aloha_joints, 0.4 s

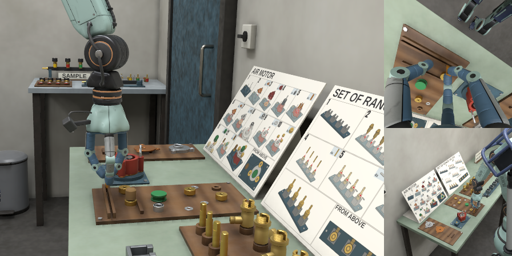R joints 19 13 134 6 25 -115, 308 -113 55, 1 0 -100, 0 100 0, 22, tips 0 -41 147, 8 3 146, -6 3 146. Torso joints 277. Base. Camera 225 -1052 364, 27 94 -22, 96 -26 4
[0.335, 0.227, 2.338, 0.105, 0.443, -1.999, 0.15, 0.000, -0.041, 0.147, 0.008, 0.003, 0.146, -0.006, 0.003, 0.146, 0.277, 0.000, 0.000, 0.000]

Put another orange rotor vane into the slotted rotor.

[0.274, 0.075, 2.253, 0.129, 0.699, -2.120, 0.14, 0.000, -0.041, 0.147, -0.005, 0.003, 0.140, 0.007, 0.001, 0.139, 0.277, 0.000, 0.000, 0.000]
